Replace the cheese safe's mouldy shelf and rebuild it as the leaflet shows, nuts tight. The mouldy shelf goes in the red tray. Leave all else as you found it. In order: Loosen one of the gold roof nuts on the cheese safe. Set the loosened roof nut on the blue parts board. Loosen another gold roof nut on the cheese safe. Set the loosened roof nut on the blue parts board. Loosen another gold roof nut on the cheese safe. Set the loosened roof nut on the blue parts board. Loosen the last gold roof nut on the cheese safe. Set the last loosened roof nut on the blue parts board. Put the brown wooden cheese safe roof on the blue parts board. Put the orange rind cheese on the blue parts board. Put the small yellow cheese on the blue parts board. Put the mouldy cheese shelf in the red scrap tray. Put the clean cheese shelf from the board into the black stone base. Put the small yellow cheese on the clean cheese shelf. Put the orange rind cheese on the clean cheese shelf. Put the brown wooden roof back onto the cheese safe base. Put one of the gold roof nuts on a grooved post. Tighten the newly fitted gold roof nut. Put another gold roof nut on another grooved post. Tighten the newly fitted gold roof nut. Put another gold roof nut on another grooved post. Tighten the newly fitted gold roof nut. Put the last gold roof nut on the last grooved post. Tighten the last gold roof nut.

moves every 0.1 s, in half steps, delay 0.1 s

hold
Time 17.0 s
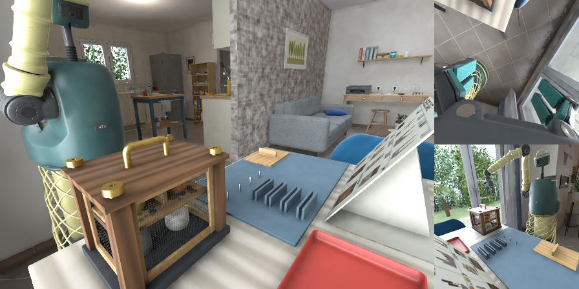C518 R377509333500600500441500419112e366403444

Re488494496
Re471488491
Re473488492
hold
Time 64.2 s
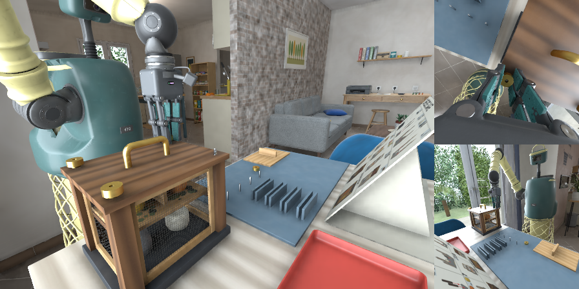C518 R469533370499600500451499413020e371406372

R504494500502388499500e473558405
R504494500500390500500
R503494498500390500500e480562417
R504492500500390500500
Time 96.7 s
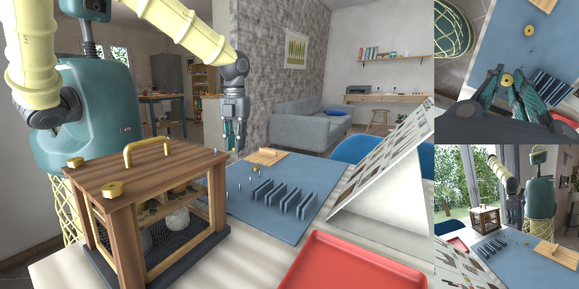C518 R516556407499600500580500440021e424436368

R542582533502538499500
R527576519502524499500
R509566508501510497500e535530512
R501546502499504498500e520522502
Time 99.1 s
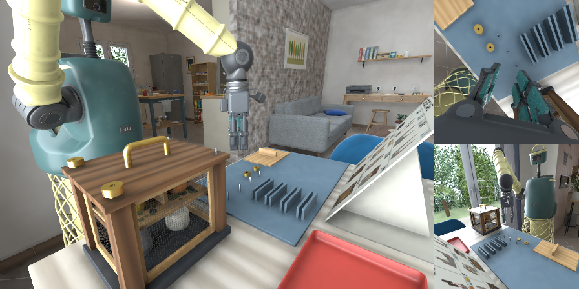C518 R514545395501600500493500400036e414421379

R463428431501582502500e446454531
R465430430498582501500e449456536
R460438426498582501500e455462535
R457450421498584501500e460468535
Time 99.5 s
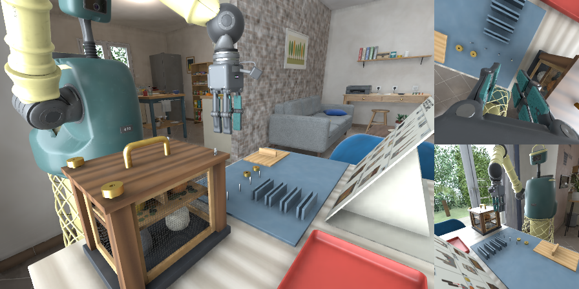C518 R505527378501600500430501429036e398408386

R456464415500584500500
R454478411500584500500
R451488406499582503500
R451496406499580503500
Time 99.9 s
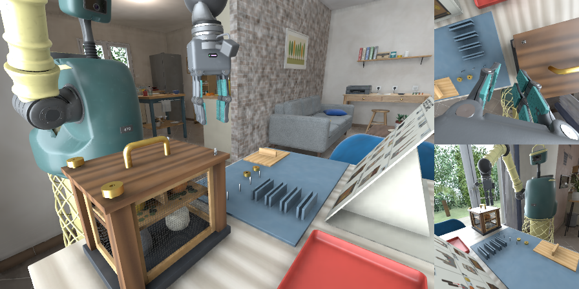C518 R494520359501600501401501485036e393404392

R451500406498580501500e502494515
R452500408498580501500e504498511
R451500406498580501500
R452500408498578501500
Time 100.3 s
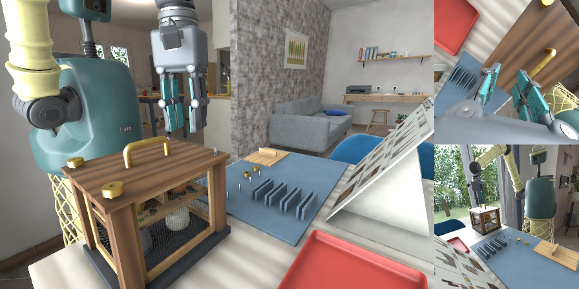C518 R483520338500600501411500545036e393403394

R451500406498580501500
R451502406498580501500
R453504409498576501500e526512492
R458510418498570501500
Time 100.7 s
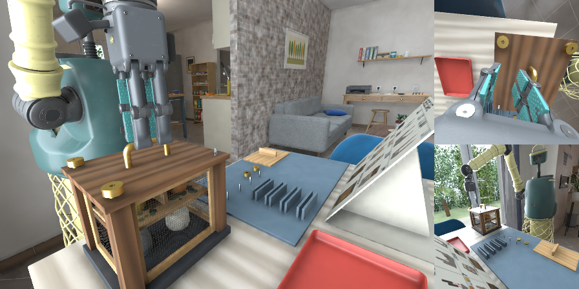C518 R472520317500600501453499588036e398406394

R472528447497546499500
R489542481497518499500
R499530498
R501510502
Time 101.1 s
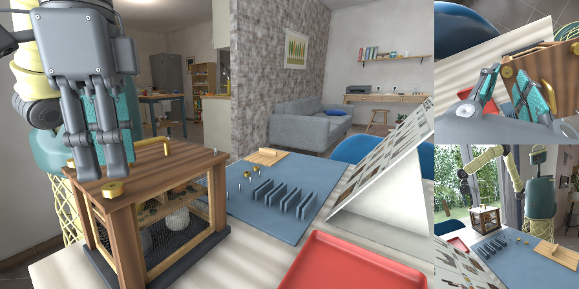C518 R467526308500600500480500598036e403408392

hold
hold
hold
R498510501500520500500
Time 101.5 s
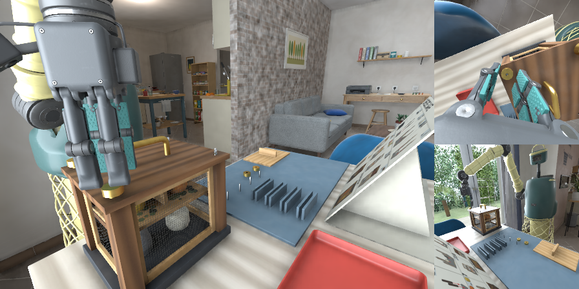C518 R467527308500600500480500598036e403408392

R496520500500538500500
R498526501501538502500
R500524500500530500500
R500514500500518500500
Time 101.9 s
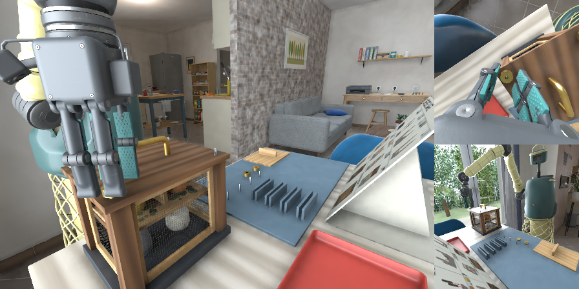C518 R466531308500600500501500600036e408410394

hold
hold
R500498500500500500476
hold
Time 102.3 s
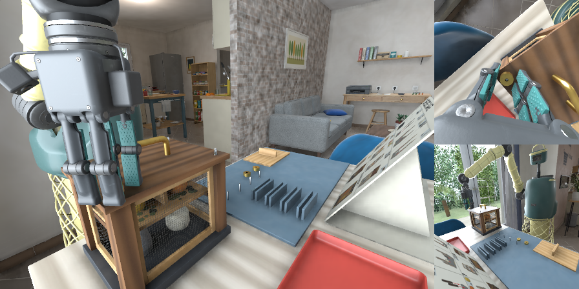C518 R466532308500600500509500600036e410411395

hold
hold
hold
R500500500499498498500
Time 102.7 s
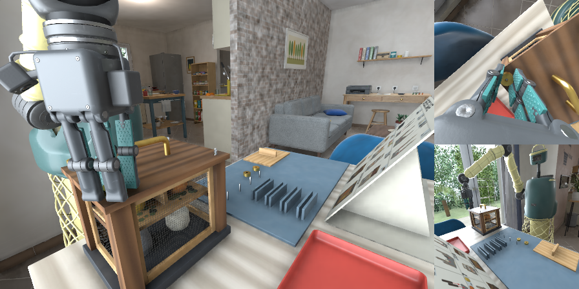C518 R466532308500600500509500600021e410411395

R500500500499494498500
R501500502500482500500
R501500502500466500500e475494477
R501500502500436500500
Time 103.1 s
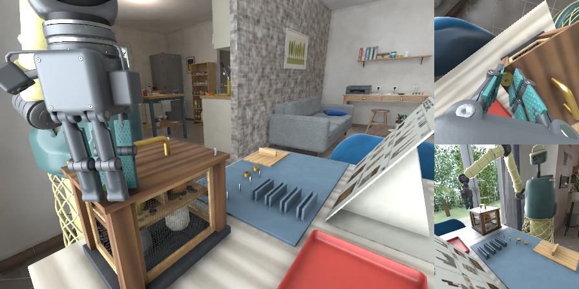C518 R466532308500600500495500600021e407410393

R500498500500406500500
R500498500500392500500e425494430
R500498500502388499500
R502498499502390499500
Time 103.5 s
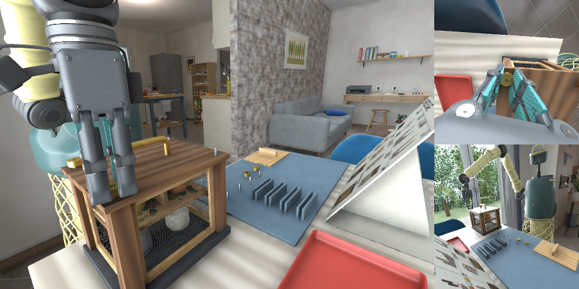C518 R466532308500600499427500568021e393409380

R503498501502390499500
R503498501502390499500e429518423
R503496501502390499500
R502496499502392499500e434530425
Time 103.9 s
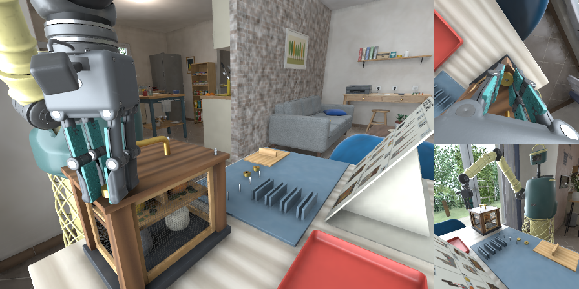C518 R466533308500600499400500501021e382411368

R502496499500390500500
R502496499500392500500e442538427
R503496501500390500500
R502496499502390499500
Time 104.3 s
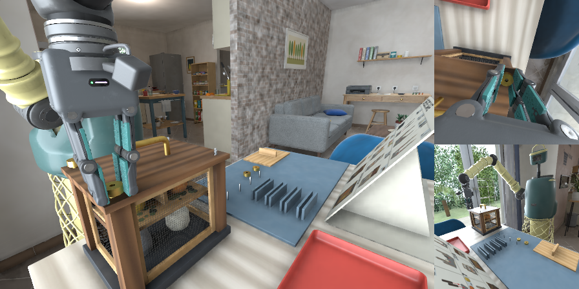C518 R466533308500600499432499427021e369418353

R502496499502390499500e453552435
R502496499500392500500
R502494499500392500500e464552445
R502494499500390500500
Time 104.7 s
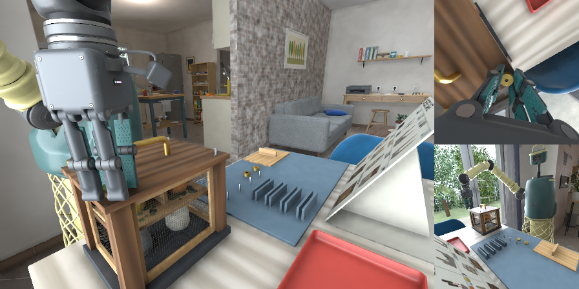C518 R466533308499600500519500402021e358430337

R502494499500390500500
R502494499500390500500e475550457
R503494498500390500500
R503494498500390500500
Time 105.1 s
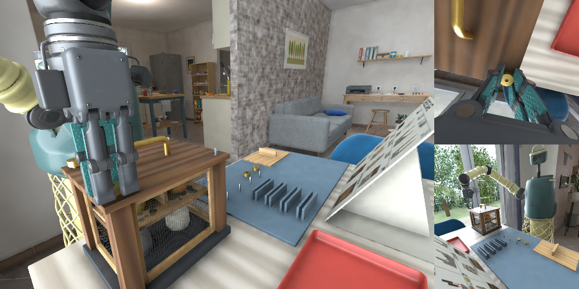C518 R466533308499600500580500440021e353438330

R503494498500390500500e483546466
R503494498500392500500
R502494499500400500500
R503494498500436500500
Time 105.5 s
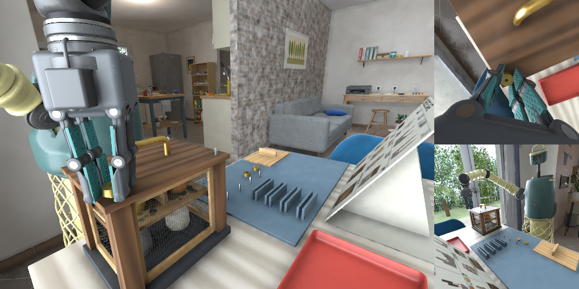C518 R466533308500600500597500526021e349449322

R503494498500476500500
hold
hold
R502494499499504498512
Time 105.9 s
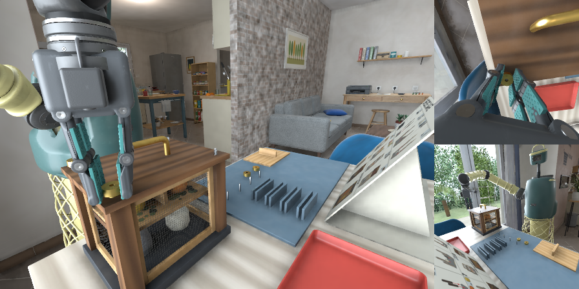C518 R466533308499600500593500536021e349450321

R502494499499506498500
R502494499500514500500e500500500
R501500502500528500500
R501500502500558500500
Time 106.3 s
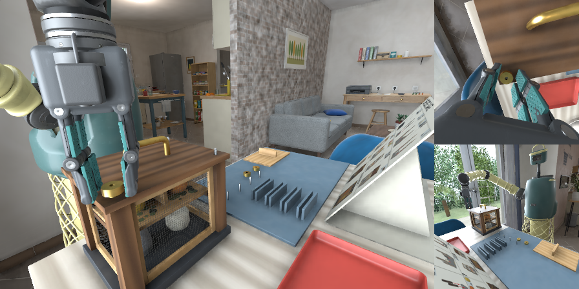C518 R466532308500600500596500528033e349450322

R499498503500588500500e507468521
R500498504500604500500
R499500503500610500500e512460530
R499498503499610498500
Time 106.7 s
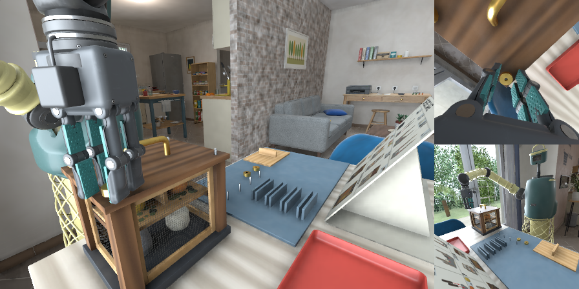C518 R466532308500600500588500453033e352442327

R499498503499610498500
R499498503500608500500e522454538
R501500502500608500500
R500500500500610500500
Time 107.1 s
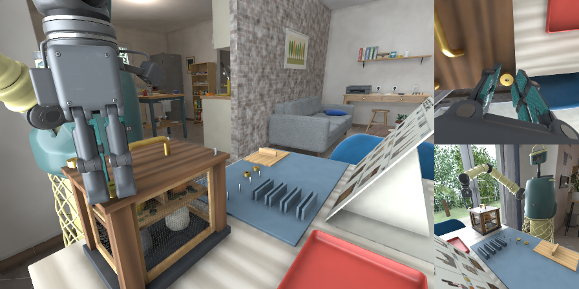C518 R466532308500600500534500406033e355434334

R500498500500610500500e531454549
R501496502499608498500
R498500501500610500500
R499500503500608500500e545458559
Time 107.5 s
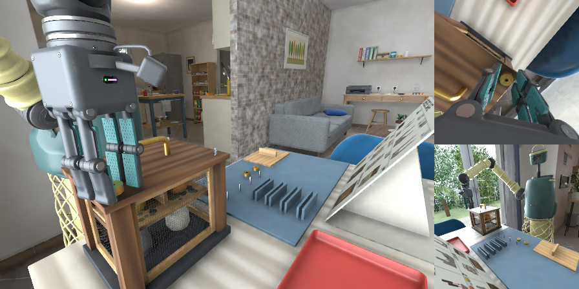C518 R466532308500600500444500417033e365421348

R501498502500610500500
R500498500499610498500
R500500500499610498500e554468566
R501500502500608500500
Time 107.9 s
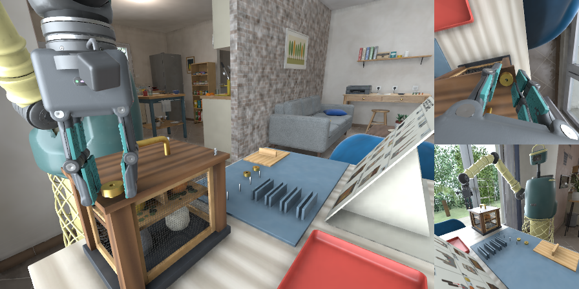C518 R466532308500600500401500486033e376413362

R501500502500608500500
R501500502500608500500e564482567
R499498503500608500500
R498500501500610500500
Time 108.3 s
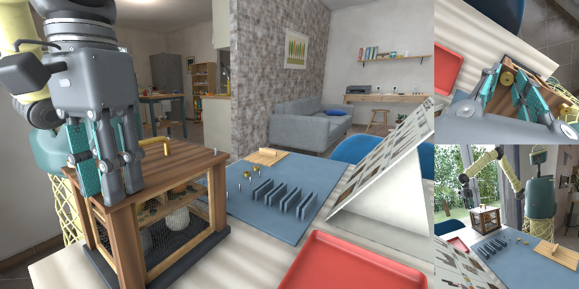C518 R466532308500600500417500556033e387410373

R500502500500604500500e564500563
R501500502500566500500
R498498501500524500500
hold
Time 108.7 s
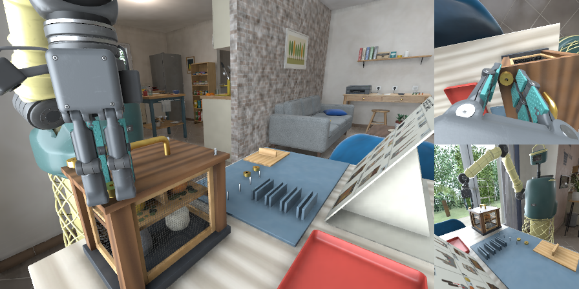C518 R466532308500600500465500594033e400409386

R500500500
hold
hold
R500500500500498500479
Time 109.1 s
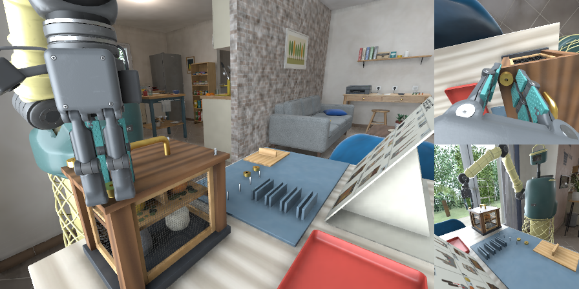C518 R466532308500600500464500593033e400409386

R500500500500494500500
R500500500500486500500
R499498503500472500500
R499498503500440500500
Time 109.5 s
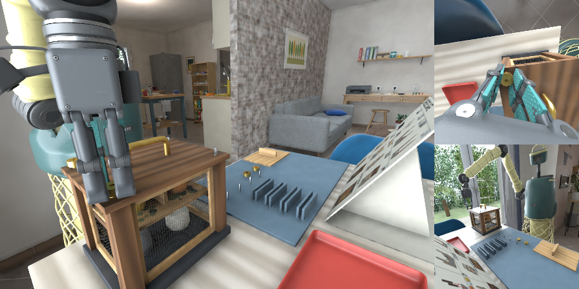C518 R466532308500600500454500589021e398409384

R499498503500408500500
R498498501500392500500e430506430
R500498500500388500500
R500498500502390499500
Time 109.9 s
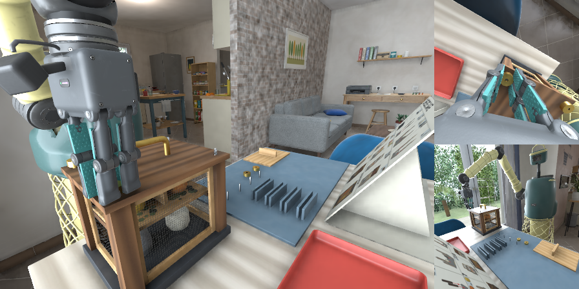C518 R466532308500600499405500532021e385410371

R501496502502390499500e430526422
R501496502502390499500
R500496500502390499500
R501496502500392500500e442540427
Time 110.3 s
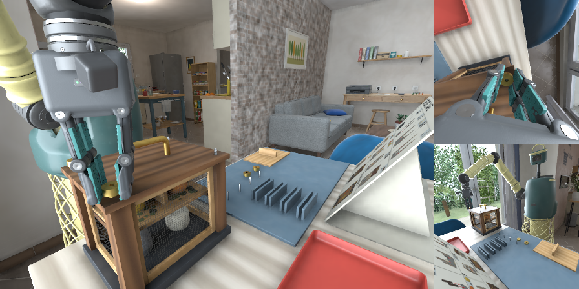C518 R466532308500600500413500451021e371416356

R501496502500392500500
R501496502503390501500
R501496502501390502500e455550438
R501494502500390500500
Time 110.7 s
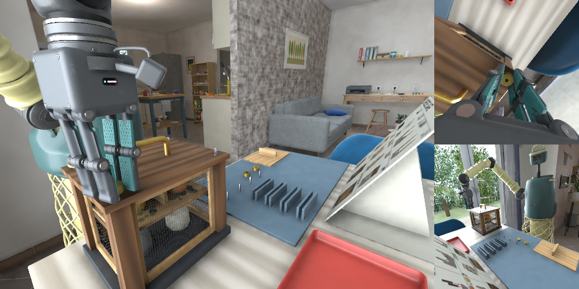C518 R466533308499600500477499403021e361426342

R500494500502390499500
R500494500502390499500
R501494502500392500500e470552452
R501494502500390500500
